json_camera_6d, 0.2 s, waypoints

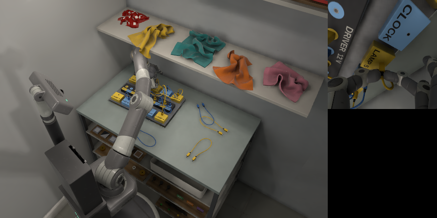R -49 -172 1928, 37 58 73, 2 -79 62, 4, tips 0 -15 159, 30 95 176, 0 12 161, -30 99 175. Base. Camera 1381, 0 -67 -74
{"arm": {"position": [-0.049, -0.172, 1.928], "rotation": [-0.927, 0.218, 0.306, 0.018, -0.787, 0.616], "gripper": 0.004, "thumb": [0.000, -0.015, 0.159], "index": [0.030, 0.095, 0.176], "middle": [0.000, 0.012, 0.161], "ring": [-0.030, 0.099, 0.175]}, "base": [0.000, 0.000, 0.000]}

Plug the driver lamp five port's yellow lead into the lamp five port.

{"arm": {"position": [-0.056, -0.177, 1.924], "rotation": [-0.910, 0.245, 0.335, 0.015, -0.788, 0.616], "gripper": 0.007, "thumb": [0.000, -0.018, 0.159], "index": [0.030, 0.095, 0.176], "middle": [0.000, 0.014, 0.161], "ring": [-0.030, 0.099, 0.175]}, "base": [0.000, 0.000, 0.000]}
